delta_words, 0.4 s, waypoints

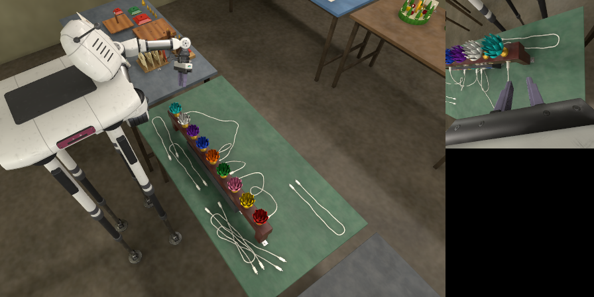R -257 1209 1286, -12 81 -57, -69 34 63, 29. Base. Camera 2248, -2 82 57, 100 2 0

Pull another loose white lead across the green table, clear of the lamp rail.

R right 1 down 1 tipleft 1 B488537499
